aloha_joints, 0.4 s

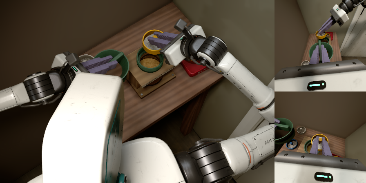R joints 5 64 8 129 -114 67 12, 495 -303 1016, 70 29 -65, 39 -92 0, 14. L joints 94 26 -91 114 -114 38 34, 444 -141 1058, 30 -77 -56, -93 -37 0, 11. Torso joints 366. Base. Camera -73 -21 2045, 37 -15 -92, -36 -93 0
[1.634, 0.446, -1.593, 1.993, -1.993, 0.667, 0.592, 0.09, 0.083, 1.118, 0.132, 2.256, -1.992, 1.173, 0.215, 0.11, 0.366, 0.000, 0.000, 0.000]

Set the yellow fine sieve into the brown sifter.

[1.634, 0.446, -1.592, 1.994, -1.995, 0.667, 0.595, 0.00, -0.020, 1.085, 0.167, 2.370, -2.071, 1.180, 0.285, 0.00, 0.366, 0.000, 0.000, 0.000]
